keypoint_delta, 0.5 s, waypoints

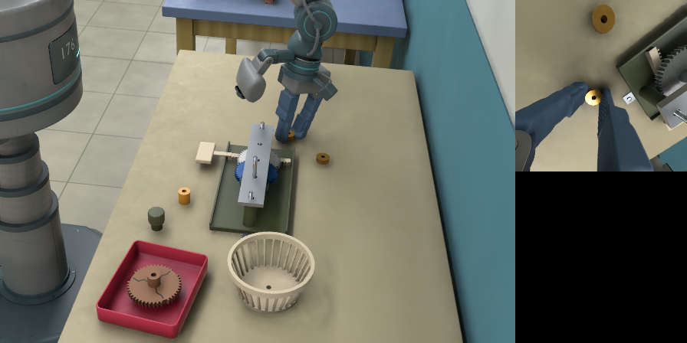R 93 758 1131, -16 98 -10, -84 -19 -51, 23. Camera 771, 3 60 80, 100 -5 0

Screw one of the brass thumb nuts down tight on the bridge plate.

R494452493481496488521505509
